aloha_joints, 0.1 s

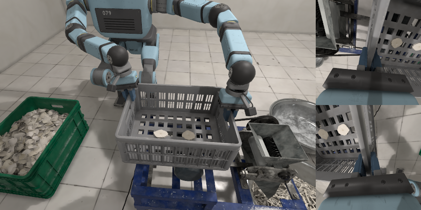R joints 79 -19 -68 35 -118 80 49, 728 207 727, 18 19 -96, 6 -98 -19, 16. L joints 94 45 -108 45 103 -73 1, 782 598 719, 15 0 -99, 4 -100 0, 10. Torso joints 15. Camera 1260 394 1195, -72 -10 -68, -13 99 -1
[1.639, 0.782, -1.885, 0.780, 1.794, -1.272, 0.012, 0.11, 1.380, -0.339, -1.194, 0.615, -2.053, 1.402, 0.856, 0.17, 0.015]

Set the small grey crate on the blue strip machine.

[1.639, 0.777, -1.886, 0.774, 1.795, -1.282, 0.014, 0.00, 1.378, -0.334, -1.185, 0.621, -2.043, 1.397, 0.854, 0.00, 0.015]
